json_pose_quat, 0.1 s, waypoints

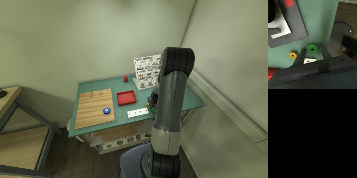R 404 -143 835, 0 0 -100, -94 -33 0, 52. Base. Head -16 46. Camera 18 131 1543, 67 -19 -72, -28 -96 0
{"arm": {"position": [0.404, -0.143, 0.835], "rotation": [0.001, 0.816, -0.578, -0.002], "gripper": 0.052}, "base": [0.000, 0.000, 0.000], "head": [-0.279, 0.802]}

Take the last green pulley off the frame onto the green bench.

{"arm": {"position": [0.403, -0.144, 0.840], "rotation": [0.003, 0.815, -0.580, -0.003]}, "head": [-0.282, 0.801]}
